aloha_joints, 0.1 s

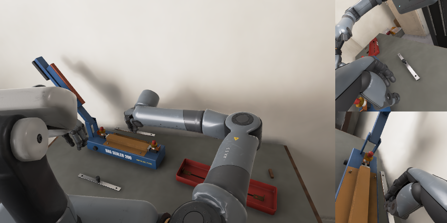R joints 88 47 -83 101 71 -46 38, 623 51 104, 5 4 -100, 72 69 6, 3, tips 18 33 123, 24 51 124, 6 53 124, -13 41 60. L joints 36 67 -16 104 117 -98 -63, 492 252 114, -1 -5 -100, 28 96 -5, 25, tips 17 -26 124, 25 -68 125, 6 -67 125, -13 -40 66. Torso joints 531. Camera -93 -185 673, 83 9 -55, 10 -99 -2
[0.634, 1.170, -0.271, 1.817, 2.049, -1.708, -1.106, 0.26, 0.017, -0.026, 0.124, 0.025, -0.068, 0.125, 0.006, -0.067, 0.125, -0.013, -0.040, 0.066, 1.530, 0.826, -1.442, 1.761, 1.234, -0.794, 0.667, 0.03, 0.018, 0.033, 0.123, 0.024, 0.051, 0.124, 0.006, 0.053, 0.124, -0.013, 0.041, 0.060, 0.531]

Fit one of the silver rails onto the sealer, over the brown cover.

[0.636, 1.170, -0.272, 1.815, 2.049, -1.709, -1.106, 0.26, 0.017, -0.026, 0.124, 0.025, -0.068, 0.125, 0.006, -0.068, 0.125, -0.013, -0.040, 0.066, 1.573, 0.868, -1.438, 1.850, 1.247, -0.825, 0.725, 0.00, 0.018, 0.042, 0.121, 0.024, 0.047, 0.123, 0.006, 0.047, 0.122, -0.013, 0.042, 0.058, 0.530]
